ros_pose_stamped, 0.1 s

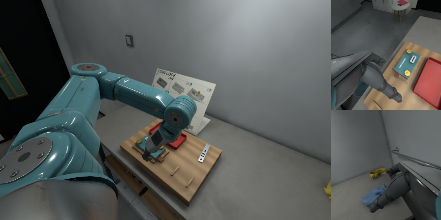R 425 -269 226, 36 77 -53, 92 -38 6, 96, tips 15 -12 123, 21 106 124, 4 106 125. L 326 379 161, 46 25 -85, 89 -21 41, 96, tips 15 12 123, 21 -106 124, 4 -106 125. Base. Head 55 34. Camera 124 72 570, 48 68 -55, 82 -58 0
right_pose: {position: {x: 0.4248, y: -0.2693, z: 0.2263}, orientation: {x: -0.718, y: -0.498, z: -0.419, w: 0.246}}
right_gripper: {position: 0.0960}
right_thumb: {thumb_x: 0.0150, thumb_y: -0.0120, thumb_z: 0.1231}
right_index: {index_x: 0.0212, index_y: 0.1056, index_z: 0.1243}
right_middle: {middle_x: 0.0040, middle_y: 0.1063, middle_z: 0.1253}
left_pose: {position: {x: 0.3259, y: 0.3791, z: 0.1608}, orientation: {x: 0.732, y: 0.625, z: 0.267, w: 0.054}}
left_gripper: {position: 0.0960}
left_thumb: {thumb_x: 0.0152, thumb_y: 0.0120, thumb_z: 0.1231}
left_index: {index_x: 0.0211, index_y: -0.1057, index_z: 0.1242}
left_middle: {middle_x: 0.0041, middle_y: -0.1062, middle_z: 0.1253}
base: {forward: 0.0000, left: 0.0000, turn_left: 0.000}
head: {pan: 0.953, tilt: 0.588}

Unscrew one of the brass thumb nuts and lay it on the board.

right_pose: {position: {x: 0.4250, y: -0.2693, z: 0.2264}, orientation: {x: -0.718, y: -0.498, z: -0.419, w: 0.246}}
left_pose: {position: {x: 0.3349, y: 0.3941, z: 0.1697}, orientation: {x: 0.724, y: 0.613, z: 0.313, w: 0.032}}
left_thumb: {thumb_x: 0.0151, thumb_y: 0.0119, thumb_z: 0.1231}
left_index: {index_x: 0.0212, index_y: -0.1056, index_z: 0.1243}
left_middle: {middle_x: 0.0041, middle_y: -0.1061, middle_z: 0.1253}
head: {pan: 0.952, tilt: 0.588}
